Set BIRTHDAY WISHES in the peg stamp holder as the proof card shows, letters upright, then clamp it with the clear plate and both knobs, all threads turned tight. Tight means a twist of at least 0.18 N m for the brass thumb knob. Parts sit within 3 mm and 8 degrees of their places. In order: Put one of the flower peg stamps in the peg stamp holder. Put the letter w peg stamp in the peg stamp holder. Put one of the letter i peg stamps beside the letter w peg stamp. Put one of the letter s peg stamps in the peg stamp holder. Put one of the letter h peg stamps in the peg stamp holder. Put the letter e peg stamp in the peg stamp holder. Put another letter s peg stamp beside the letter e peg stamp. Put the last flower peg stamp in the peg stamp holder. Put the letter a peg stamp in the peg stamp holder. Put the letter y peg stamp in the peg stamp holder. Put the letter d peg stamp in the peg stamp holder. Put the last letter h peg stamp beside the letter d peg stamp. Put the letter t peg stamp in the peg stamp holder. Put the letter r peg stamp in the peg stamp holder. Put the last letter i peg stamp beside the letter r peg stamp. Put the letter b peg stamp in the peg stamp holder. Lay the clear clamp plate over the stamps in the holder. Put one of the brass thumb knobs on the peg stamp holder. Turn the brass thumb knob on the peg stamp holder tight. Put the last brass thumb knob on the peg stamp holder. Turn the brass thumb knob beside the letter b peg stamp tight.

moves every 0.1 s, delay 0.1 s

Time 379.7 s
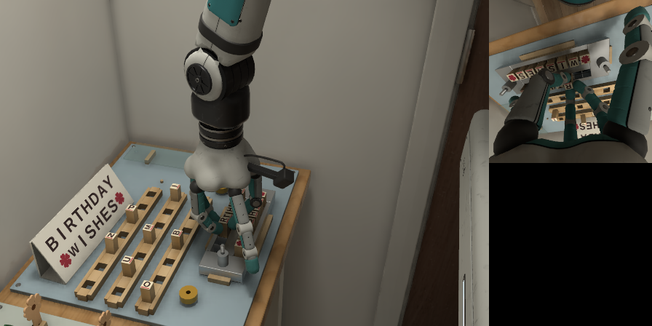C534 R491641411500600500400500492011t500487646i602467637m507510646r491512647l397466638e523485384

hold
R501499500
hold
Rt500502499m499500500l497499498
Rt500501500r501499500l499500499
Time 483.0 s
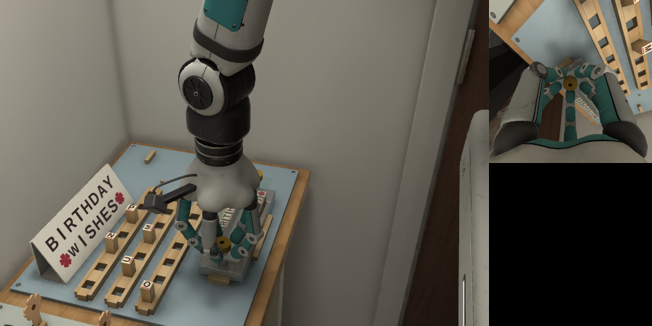C534 R491636396500600500507500600032t500476646i523492647m514520647r486519647l477492647e524480375

R501499500500448500500
R501499500500447500500
R501499500500447500500
R500500500500447500500
R500500500500447500500
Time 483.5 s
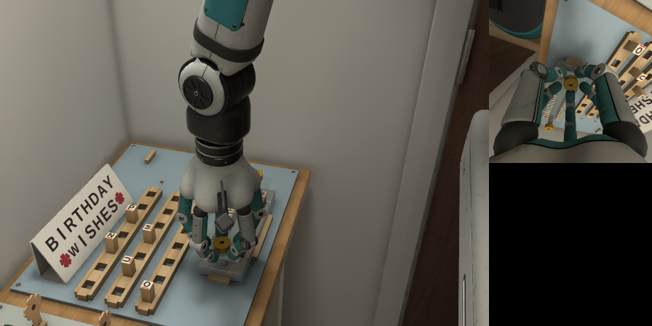C534 R491636396500600500421500562032t500476646i523492647m514520647r486519647l477492647e524480375

R501499500500447500500
R501499500500448500500
R501499500500448500500
R501499500500447500500
R501499500500447500500
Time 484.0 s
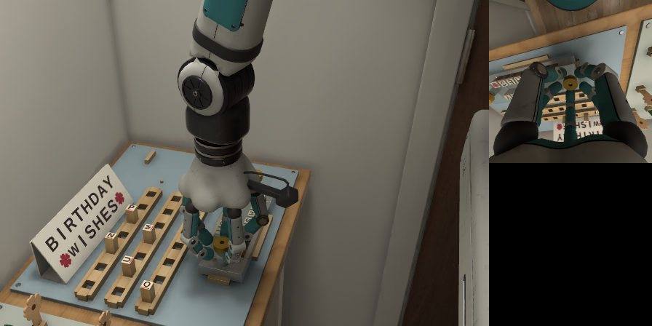C534 R491636396500600500405500470032t500476646i523492647m514520647r486519647l477492647e524480375

R501500500500447500500
R501500500500447500500
R501499500500447500500
R501499500500447500500
R501499500500448500500
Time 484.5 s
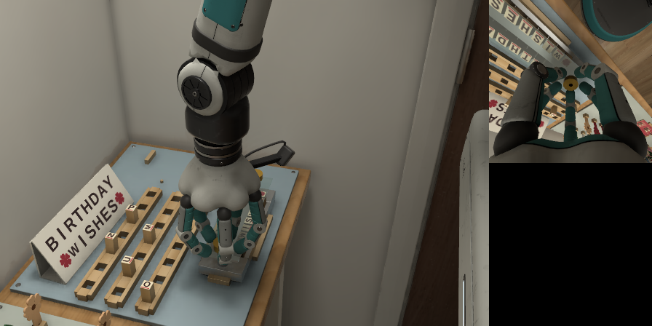C534 R491636396500600500472500404032t500476646i523492647m514520647r486519647l477492647e524480375

R501499500500448501500
R501499500500447501500
R502499500500447500500
R501499500500451500500
R501500500500469500500
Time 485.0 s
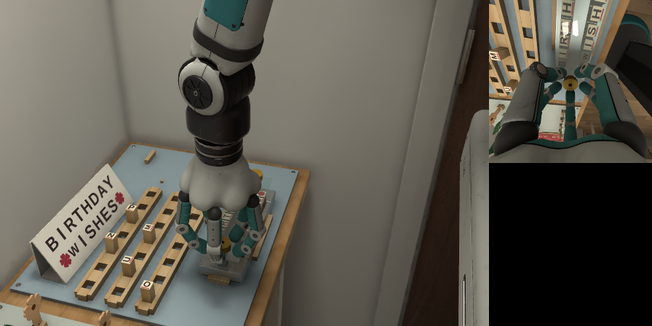C534 R491636396500600500562500421032t500476646i523492647m514520647r486519647l477492647e524480375

R501500501500488500500
hold
R501499500
Rt500501501i498501500m499498500r502498500l502501500
Rt500504501i495502500m497496500r503496500l505502500
Ri495502500m497496500r503496500
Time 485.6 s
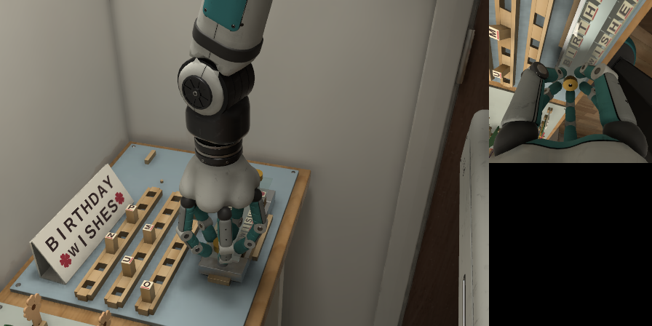C534 R491636396500600500570500428029t500477647i521493647m513518647r487518647l479493647e524480375

Rt500506500i494502500m497495500r503495500l505502500
Rt500506500i494502500m497495500r501499500l505502500
Rt500504499i498500499m496495499l501500499
Rt500503498i495501497m497497498r504495497l504501498
Rt500506496i491503495m495493495r507490495l509503495
Rt500509495i488504494m493491493r509488493l512504494
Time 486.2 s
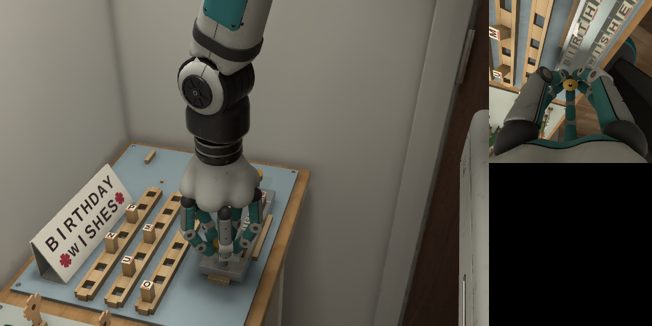C534 R491636396500600500570500428021t500482647i517494647m510515647r489515647l482494647e524480375

hold
R501499500500504500500i489504494r507489493
R501499500500522500500m494491494
R501499500500541500500r508489493l512503494
R501499500500551500500i488505493m493491494l512503493
R501499500500553500500t500509495i488506493m492490494r508488493
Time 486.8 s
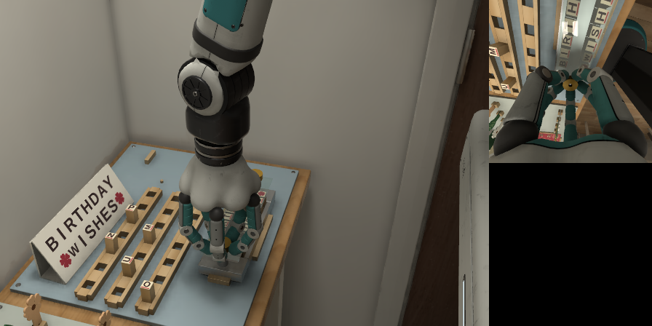C534 R491636396500600500536500407020t500482647i517494647m511514646r489515647l483495647e524480375

R501499500500553500500
R501499500501552500500r507488493
R501499500501552500500
R500499500500553500500
R500499501500553500500
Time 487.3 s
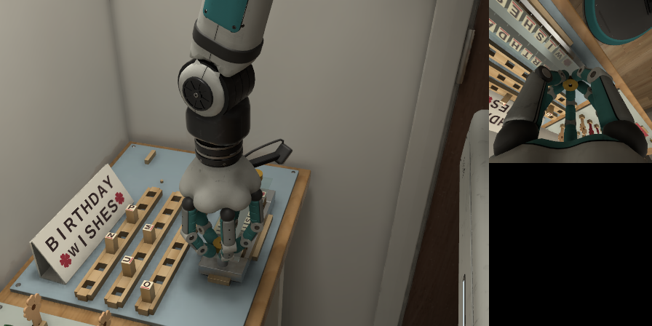C534 R491637396500600500443500418020t500482647i517494647m510514647r489515647l483495646e524480375

R501499501500553500500
R501499501500553501500
R501499501500553501500
R501499501500553500500
R500499501500553500500
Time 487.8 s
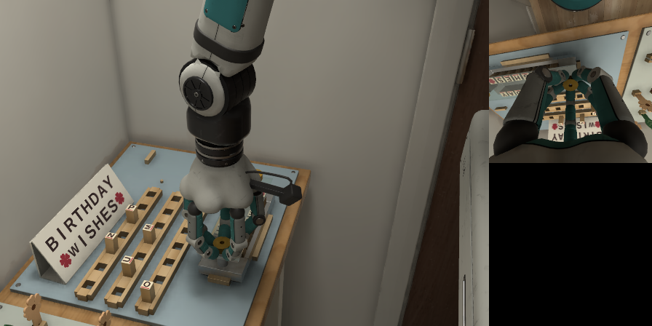C534 R491637396500600500400500501020t500482647i517494647m511514647r489515647l483495646e524480375

R500499501500553500500
R501499501500553500500
R501499501500553500500
R501499501500553500500
R501499501500553500500
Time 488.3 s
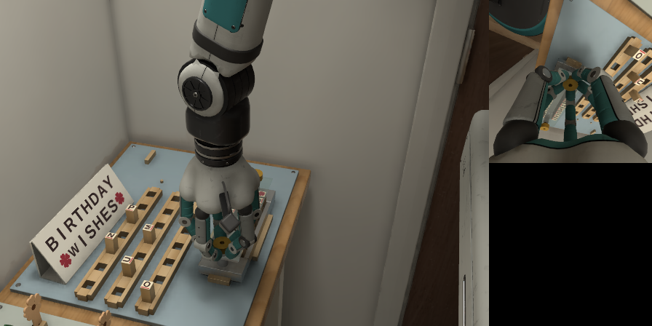C534 R491637396500600500445500584020t500482647i517494647m511514647r489515647l483494646e523480375

R501499501500553500500
R501499500500553500500
R501499500500553500500
R501499501500552500500
R501499500500552500500
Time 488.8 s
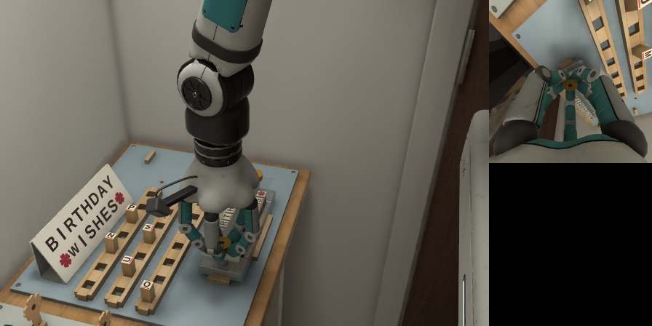C534 R491637396500600500538500592020t500482647i517494647m510514647r489515647l483494646e523480375

R501499500500553500500
R501499500500553500500
R501499500500553500500
R501499500501553500500i488507493m492490493r507488493l512503494
R501499500501553500500
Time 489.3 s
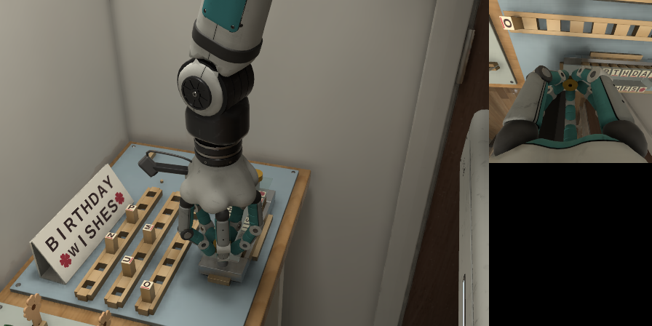C534 R491637396500600500598500520020t500482647i516494647m510514647r489515647l483494646e523480375

R501499500500548501500
R501499500500529501500
R501499500500510500500
hold
hold
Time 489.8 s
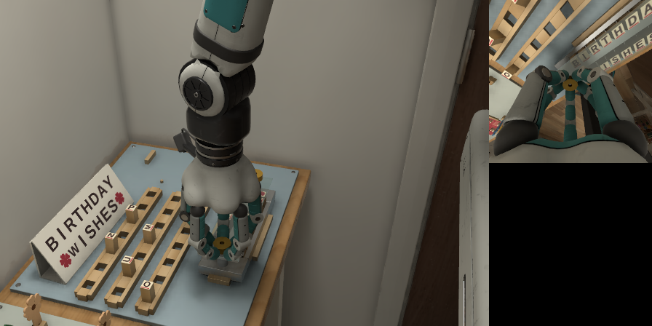C534 R491637396500600500594500466020t500482647i517495647m510514647r489515647l483494646e523480375

Rt500506497i492505495m495493495r505491495l509502496
Rt500502499i498501499m498498499r502497499l503501499
Rt500499500i501500500m500501500r500501500l499500500
Rr500501500
Rt500499500i501500500m500501500r499501500
Rm500501500l499500500
Rt500497499i503499499m502502499r498503499l497499499
Rt500496499i505499499m503504499r497504499l495498499
Ri504499500l496499500
Rt500498500m502502500r499502500l498499500
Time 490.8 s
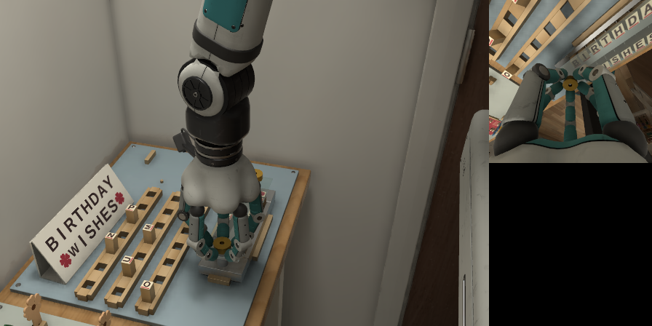C534 R491637396500600500594500466030t500477646i521493646m513518646r486519646l478493646e524480375

R501499500500496500500
R501499500500476500500
R500499500500457500500r501499500
R501499500500448500500
R501499500500446500500
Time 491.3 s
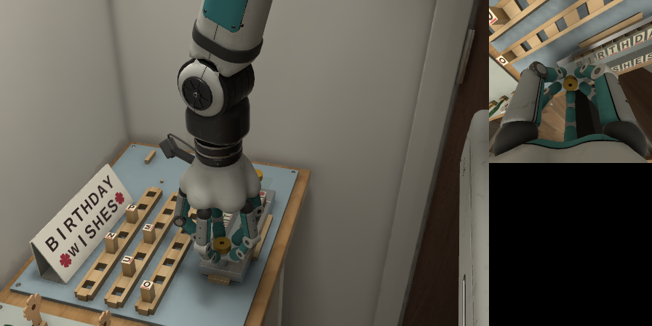C534 R491637396500600500600500508032t500476646i523493647m514519646r486520646l477492646e523480375

R501499500500446501500
R501500500500446501500
R501500501500446500500
R501499501500446500500
R501499500500447500500
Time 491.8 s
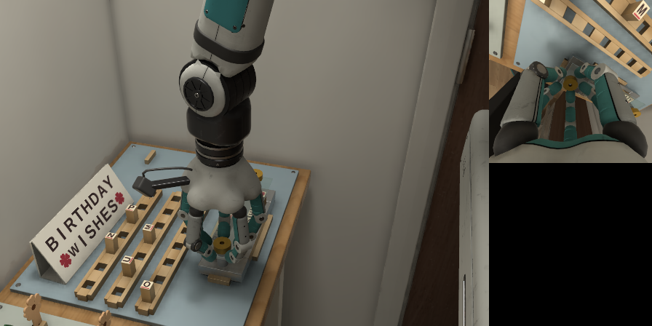C534 R491637396500600500547500588032t500476646i523493647m514519646r486519646l477492646e524480375

R501499500500447500500
R501499500500446500500
R501499500500446500500
R501500500500446500500
R501500500500446500500
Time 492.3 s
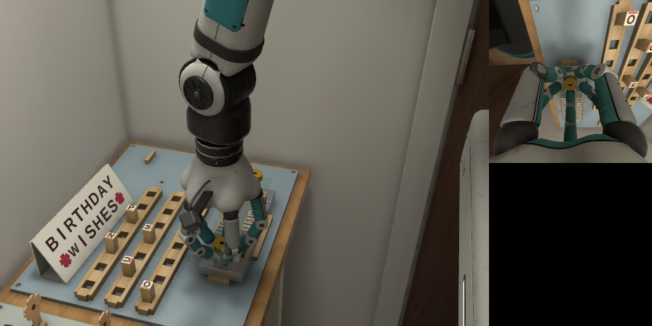C534 R491637396500600500452500588032t500476646i523493647m514519646r486519646l477492646e524480375

R501499500500446500500
R501499500500446500500
R501499500500447500500
R501499500500459500500
R501499500500479500500
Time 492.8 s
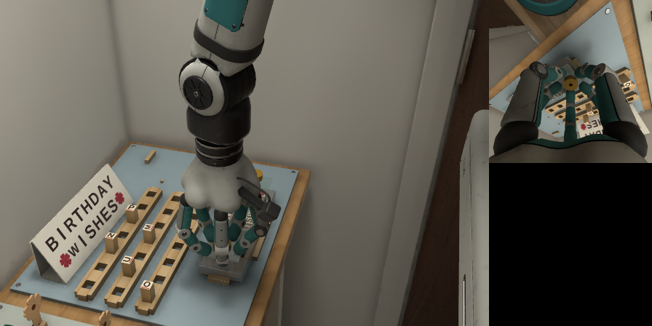C534 R491637396500600500400500510032t500476646i523493647m514519646r486519646l477492646e524480375

hold
hold
Rt500501500i498501499m500499500r501499500l500501500
Rt500504500i495502499m498497500r503496500l504502500
hold
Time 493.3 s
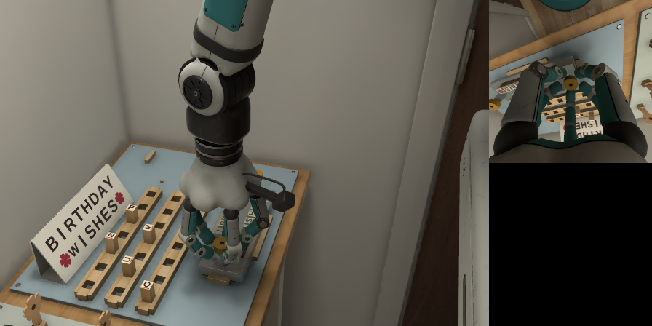C534 R491637396500600500400500499030t500477646i521493646m514518646r487518647l478493646e524480375

Rt500504500i496501500m497497500r503496500
Rt500504500i496501500m497497500r503496500l504501500
Rt500504500i500499500m497496500r503496500l504501500
Rt500499500m501500500r500500499l504501500
Rt500505497i492502496m495494496r505493495l507502496
Rt500510494i484505492m491488491r509487491l513504492
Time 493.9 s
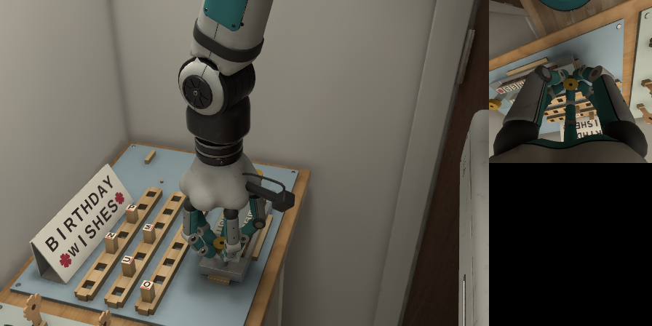C534 R491636396500600500400500500023t500480647i519494647m512516647r489515647l482494647e524480375

R501500500m490487491
R501499500500503500500l512505492
R501499500500522500500i486505492r509488492
R501499500500542500500l512505493
R501499500500552500500t500510495i485505492r509487492l513505493
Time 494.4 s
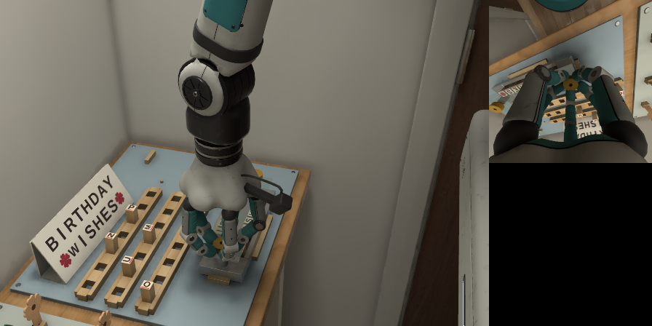C534 R491637396500600500402500521020t500482646i517494646m511515646r490514646l483494645e524480375

R501499500500554500500t500512494i482506490m489485490r511484490l516506491
R501499500500554500500t500513493i480507488m487484488r512483488l518507489
R501499500500554500500
R501499500500555500500
R501499500500555500500
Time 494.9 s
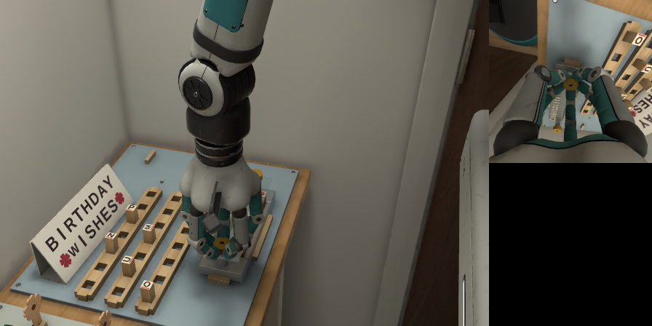C534 R491637396500600500464500593019t500482646i517495646m511515646r490514646l483494646e524480375

R501499500500554500500
R501499500500554500500
R501499501500554500500
R501499501500554500500
R500499501500544500500
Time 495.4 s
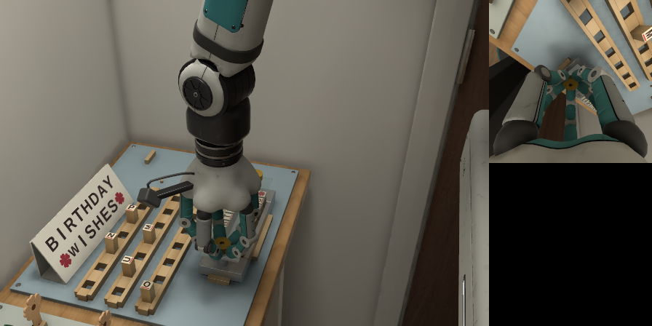C534 R491637396500600500559500581019t500482646i517494646m511514646r491514646l483495646e524480375

R500499501500524500500
Ri482510488r509481488l518503490
hold
R501499501t500514492i483512488r507479487l518501489
R501499501501504500500
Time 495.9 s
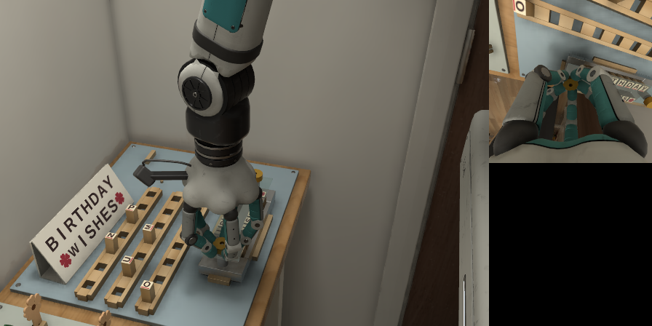C534 R491637396500600500581500559020t500482646i516492646m512514646r493515646l483497646e523480375

R501499501501513500500i483513488m485486489l519500489
R501499501500516500500
R501499501500510501500i484515488m484488489r505478487l519498489
hold
R501499500500501500500i486517489m484490490r504477488l521496489
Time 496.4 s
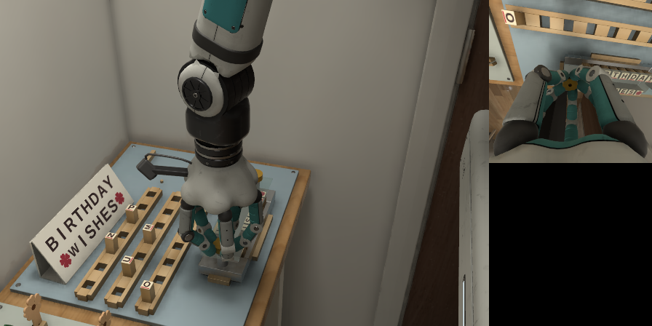C534 R491637396500600500590500545019t500482646i514491645m512512645r493516646l482498645e524480375

hold
Ri486519488m483490489r503476487l521495488
Rt500508496i491510494m491494495r503487494l511499495
Rt500501500i499501500m499499500r500499500l501500500
Rt500499500i501500500m501500500r500501500l499500500
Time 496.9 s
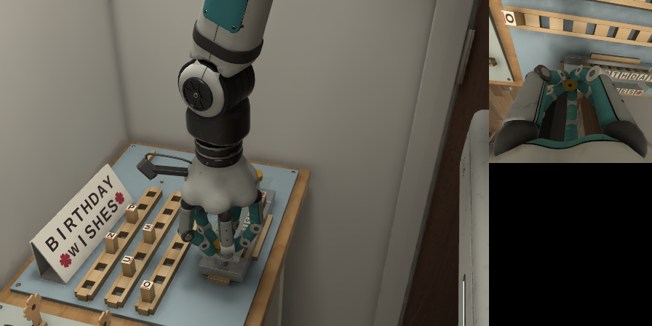C534 R491637396500600500589500545020t500482646i515491646m513512646r493516647l482498646e523480375

Ri501500500m500501500
Rt500499499i501501499m500501499r499500499l500499499
Ri501501499m500501499l500499499
Rt500496500i505500500m502504500r497503500l496498500
Rt500491500i511499500m504508500r491507500l491494500
Rt500488501i514499501m505511501r488510500l489493501
Rt500488501i514498501m506512501r489510501l488493501
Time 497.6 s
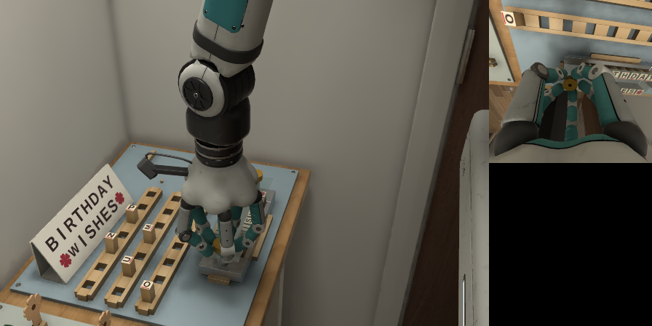C534 R491637396500600500590500544034t500474646i522490646m516518646r488521646l476494645e523480375

Rt500488501i513498501m506512501r491509501l489495501
Rt500489500i512497500m507511500r493508500l489496500
Rt500488500i511497500m507511500r493509500l489496500
Rt500489500i511497500m507510500r493509500l489496500
Rt500493500
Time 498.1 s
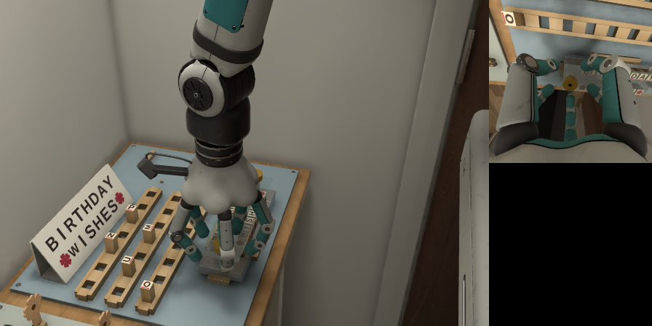C534 R491637396500600500590500544071t500456647i541486646m525535647r475535647l459487646e523480375

hold
hold
hold
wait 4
R501496500
R501489500
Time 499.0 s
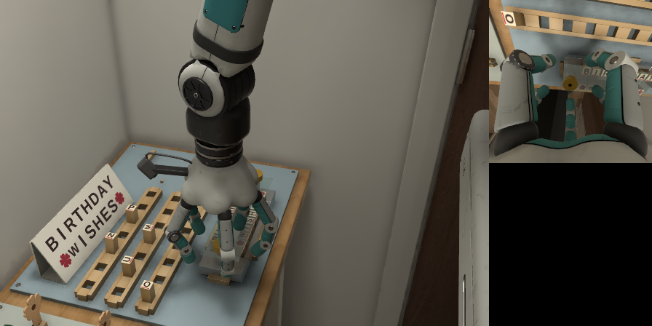C534 R491636396500600500590500544082t500451647i546485646m529540647r471540647l453485646e524479375

R502479503500498500500
R505468510500495500500
R509459520500491500500
R514454531500486500500
R517455537500482500500
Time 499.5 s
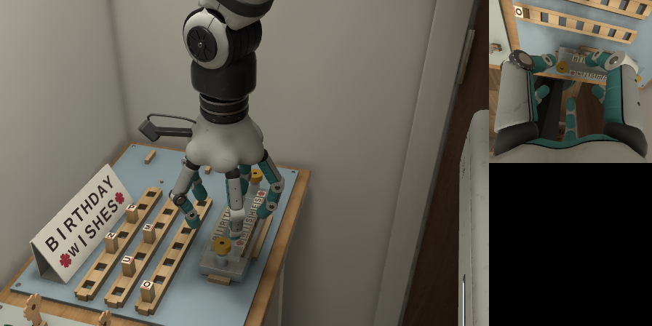C534 R494619404500600500583500556082t500451647i547485646m529540647r471540647l453485646e537470371

R517459537500482500500
R513468529500486499500
R507481516500492499500
R503492506500496499500
R501498502
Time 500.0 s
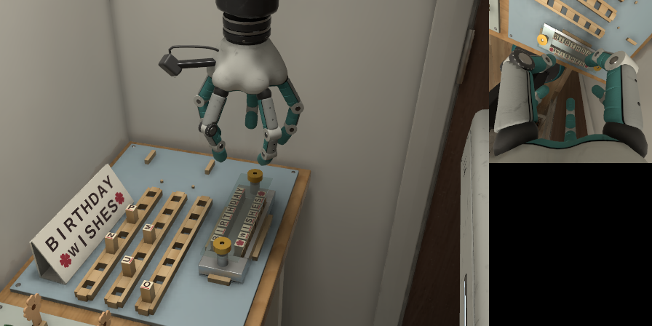C534 R500605416500600500569500572082t500451647i547485646m529540647r471540647l453485646e547465369

hold
R501501500
hold
hold
hold
R500502497t500504500i497501500m498498500r502497500l503501500
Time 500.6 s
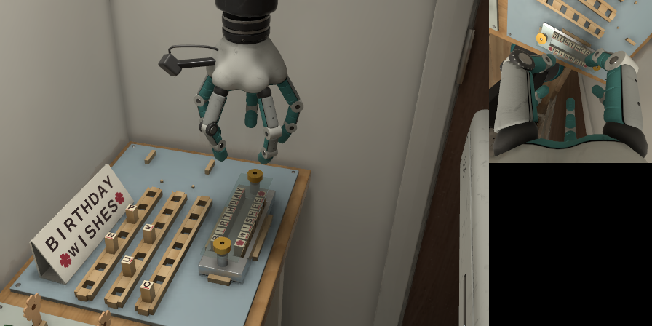C534 R499605416500600500569500572082t500451647i547485646m529540647r471540647l453485646e546465370

R499505495500499501500t500507500i494502500m496495500r504494500l506502500
R497509491500498501500t500510500i491503500m494492500r506492500l509503500
R496513487500497500500t500511500i489504500m493491500r507491500l511503500
R494518484500496500500t500511500i489504500m493490500r507491500l511504500
R493520482500496500500t500511500i489504500m493490500r507490500l511504500
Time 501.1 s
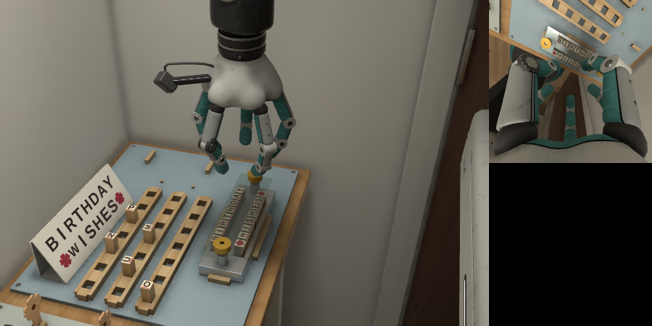C534 R497612411500600500566500575057t500464647i535489647m522530647r479530647l465488647e542467371

R493522481500496500500t500511500i489504500m493490500r507490500l511504500
R493522480500496500500t500506500i493502500m497496500r503495500l510503500
R493522480500496501500t500505500i495501500m497496500r503495500l505501500
R493520481500496501500t500502499i498500499m498498499r502497499l502500499
R494518484500496500500t500506498i493502497m495493497r505493497l505502497
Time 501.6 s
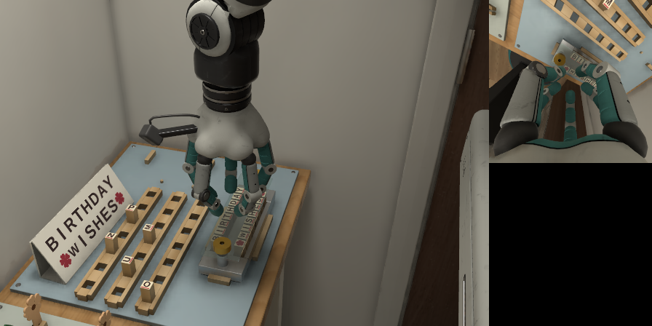C534 R493623401500600500560500580035t500475647i525492647m516521647r485520647l476492646e533472372

R495515486500497500500t500501500i498501500m499498500r501499500l501501500
R497511490500498501500t500503499i497501499m498497499r502497499l503501499
R499507493500498501500t500498501i502499501m501501501r499502501l498499501
R500503497i501500501l499500501
hold
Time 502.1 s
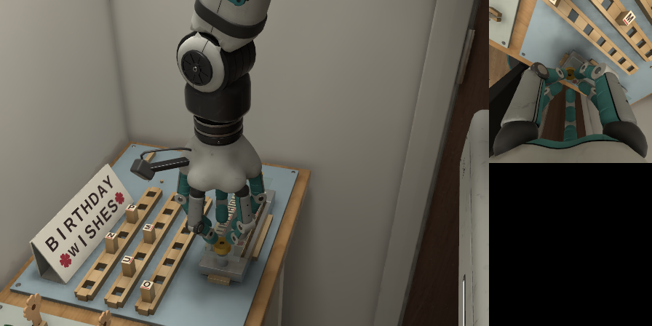C534 R491629396500600500557500582030t500477646i523492646m514519646r487518646l477493646e528475372

Rl500500501
hold
R501500500
R501503500
R501506500
R501509500
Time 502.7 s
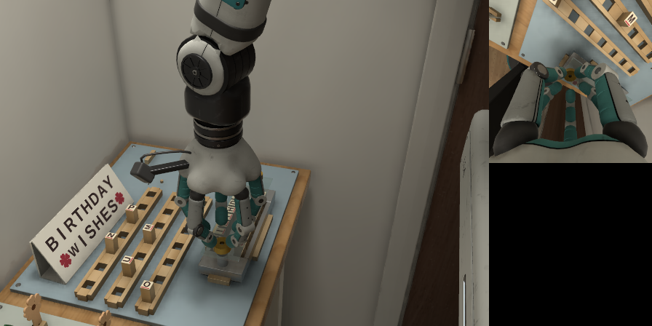C534 R491631396500600500557500582031t500476647i523493647m514519646r486519646l477493647e527476372

R501510500
R501510500
R501509500
R501507500
R501505500
